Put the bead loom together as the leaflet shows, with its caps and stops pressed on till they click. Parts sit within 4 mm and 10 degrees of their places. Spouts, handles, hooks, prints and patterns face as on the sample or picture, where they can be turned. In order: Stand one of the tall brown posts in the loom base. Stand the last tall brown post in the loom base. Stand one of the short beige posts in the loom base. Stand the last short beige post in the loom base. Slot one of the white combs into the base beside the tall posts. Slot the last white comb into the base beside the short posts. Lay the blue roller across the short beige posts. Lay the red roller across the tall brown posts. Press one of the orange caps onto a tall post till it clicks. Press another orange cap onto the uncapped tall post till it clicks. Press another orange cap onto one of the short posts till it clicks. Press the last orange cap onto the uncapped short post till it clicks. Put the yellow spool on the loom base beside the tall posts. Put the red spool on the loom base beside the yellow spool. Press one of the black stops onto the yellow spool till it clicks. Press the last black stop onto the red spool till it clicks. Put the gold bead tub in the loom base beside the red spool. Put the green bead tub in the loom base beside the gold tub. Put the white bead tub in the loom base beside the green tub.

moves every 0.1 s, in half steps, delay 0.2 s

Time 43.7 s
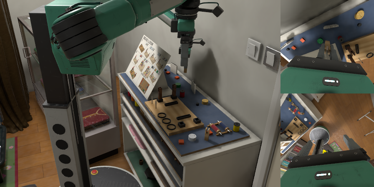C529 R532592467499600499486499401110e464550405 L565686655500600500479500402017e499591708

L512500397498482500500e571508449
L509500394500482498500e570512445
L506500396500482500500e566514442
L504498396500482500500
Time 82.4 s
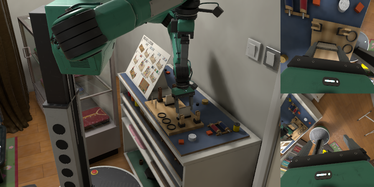C529 R532592467499600499486499401110e464550405 L551709571507598480406500465069e540610663

L498498500
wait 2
L498498502
L498498502500500500511
hold
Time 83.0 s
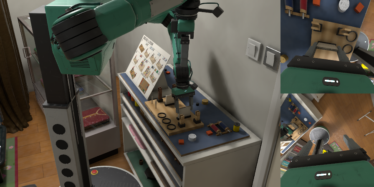C529 R532592467499600499486499401110e464550405 L551709571508598480406500465069e540610663

hold
hold
L500492500
L498476500498500500500
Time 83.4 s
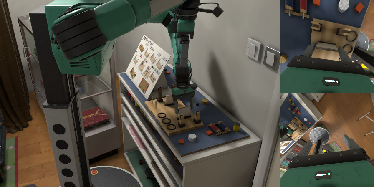C529 R532592467499600499486499401110e464550405 L551709571508598481406500465080e540610663

L498462502
L500456502
L508456497502500500460
L529462489502500500460
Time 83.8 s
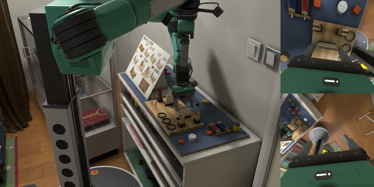C529 R532592467499600499486499401110e464550405 L551705571508598480406500465080e540608664

L550472481504500500470e521476470
L575482473506500503500e527480452
L590492469508500503500e528492438
L596504467510500503500e527504428
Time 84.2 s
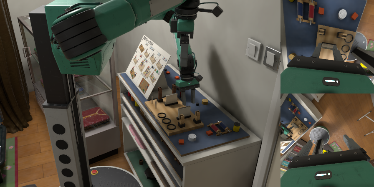C529 R532592467499600499486499401110e464550405 L558697568508598482406501465038e542603662

L594518467512498505500e527514414
L592528469514498505500e521524406
L587538471514498505500e514532401
L579546474512498503500e508542396
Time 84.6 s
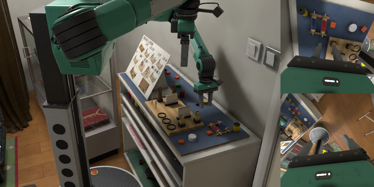C529 R532592467499600499486499401110e464550405 L579698561504599489406500465038e548603646

L566548478510500501500e499544405
L546544486e495540427
L522538496502500498500
L508530503
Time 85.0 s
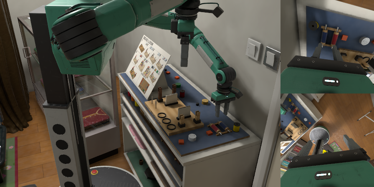C529 R532593467499600499486499401110e464550405 L595707555500600498407499464038e550610625

L500520504
L498510502
hold
hold
